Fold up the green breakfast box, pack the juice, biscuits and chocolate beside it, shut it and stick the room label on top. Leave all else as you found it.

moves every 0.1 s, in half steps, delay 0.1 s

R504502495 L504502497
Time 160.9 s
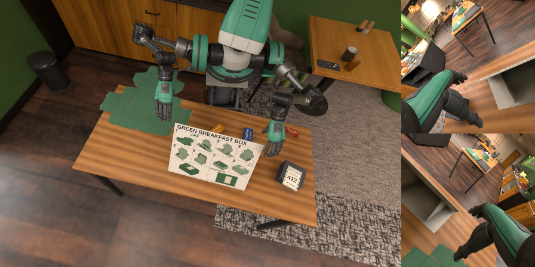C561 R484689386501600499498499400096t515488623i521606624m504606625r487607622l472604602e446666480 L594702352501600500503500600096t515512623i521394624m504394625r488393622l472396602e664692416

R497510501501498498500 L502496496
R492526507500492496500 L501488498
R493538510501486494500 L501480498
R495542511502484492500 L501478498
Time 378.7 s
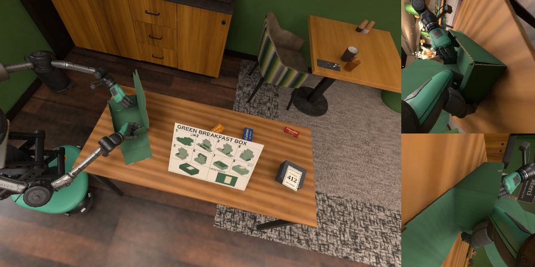C561 R436755387576559526461510592013t515531624i521559625m504558625r488560621l472559610e351731296 L414755438552583522469494595038t515480625i521427625m504427625r488427622l472425609e303712468

Ri500495500m500495500r500495500l500494500
Ri500495500m500495500r500495500
Rt500506499i499497499m500499499r500494500l500497499 Li500502500
Rt501518495i499493497m501497498
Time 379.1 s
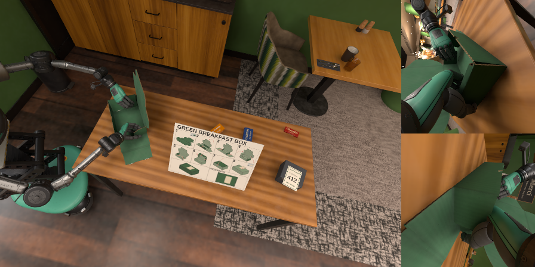C561 R436755387576559526461510592007t515530624i521553626m504553625r488554622l472553610e351731296 L414755438552583522469494595038t515480625i521427625m504427625r488427622l472425609e303712468

Rt503528489i499488494m501495497l500499500
Rt503527488i499487494m501494497r501496498
Rt503526489i498484493m500492497r501494497l500499500
Rt502525489l500498500
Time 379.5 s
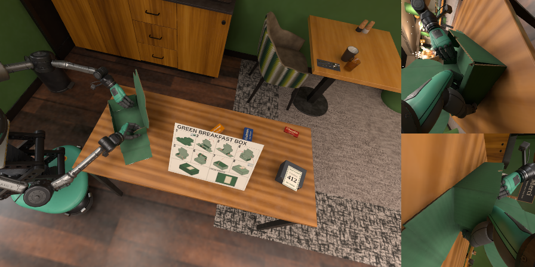C561 R436755387576559526461510591000t516538623i521551624m505552624r488551622l472552609e351731296 L414755438552583522469494595038t515480625i521427626m504427625r488427622l472425609e303712468

Rr501496498 Li500501500
Rt502527488i495486493m500494497
R498510495501500498500
R498512495499500502500
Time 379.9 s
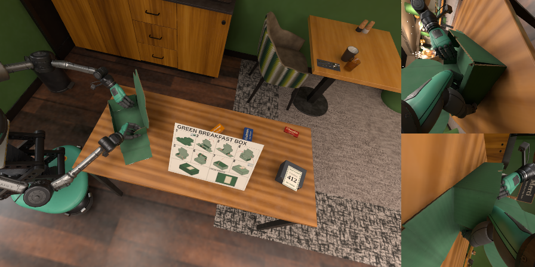C561 R436755387577559527461510591000t517537623i524550625m504550624r488550621l472550609e351731296 L414755438552583522469494595038t515480625i521427626m504427625r488427622l472425609e303712468

R497512496497498505500
R497514496498498508500
R498516495498500508500
R498516495497500507500i497485492r500498499
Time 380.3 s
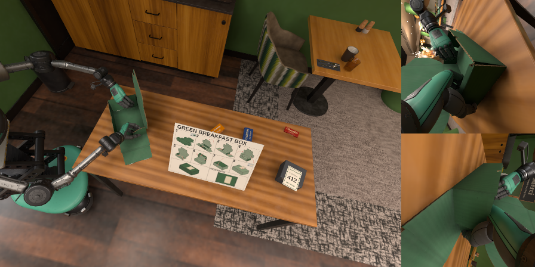C561 R436755387574562526460509591000t516537623i523550625m503550624r488549621l472550609e352730297 L414755438552583522469494595038t515480625i521427626m504427625r488427622l472425609e303712468

R498518495496500509500
R498518495497500512500 Li500501499
R500516496
R500514496498500504500t507526488i502486493m502493496r500498499
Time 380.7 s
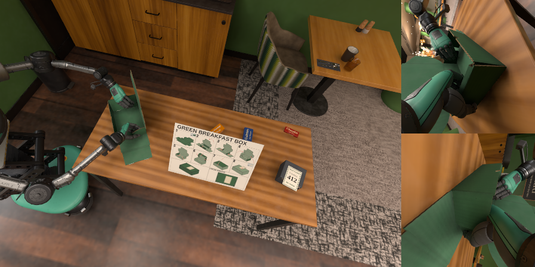C561 R435757387570567525460509591000t513538623i517550624m503551624r488550621l472550609e352729298 L414755438552583522469494595038t515480625i521427625m504427625r488427622l472425609e303712468

hold
hold
Ri494486493m500494497
Li500502500
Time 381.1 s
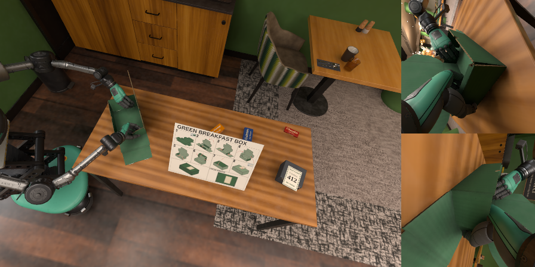C561 R435757387570567525460509591000t515537623i526549624m505550623r488550621l472550609e353729299 L414755438552583522469494595038t515480625i521427625m504427625r488427622l472425609e303712468

Lt500494500i500499500m500505500r500506500l500505500
hold
Lt500499500m500505500r500506500l500505500
Rt507527487i496485492 Li500499500m500505500r500506500l500505500
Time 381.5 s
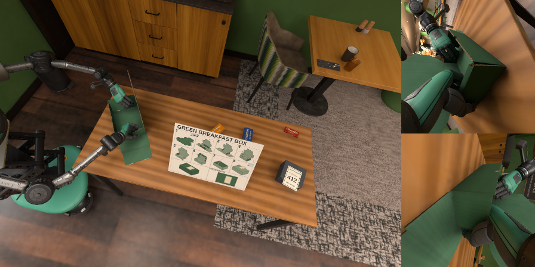C561 R435757387570567524460509591000t514537623i524550624m504550624r487550621l472550609e353729299 L414755438552583522469494595034t515477625i521426625m504431625r488431622l472428609e303712468

Lm500505500r500506500l500505500
Lt500491498i500502500m500501499r500499500l500501500
R502512496 Lt501480495i500508499m500502498
Lt503470491i500513498m500505498l500498500
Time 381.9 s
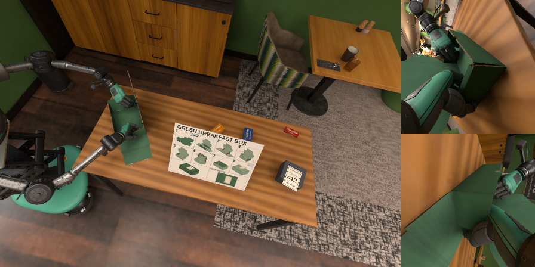C561 R435757387569568524459509591000t514538623i520550624m504551624r487550621l472550609e353729299 L414755438552583522469494595034t515478625i521425625m504433626r488437622l472433609e303712468

Lt503475492m500506498
L501502498i500509498m501507498
L500502500501502498500t501487495i499507498m501507497
L500502500i499506498
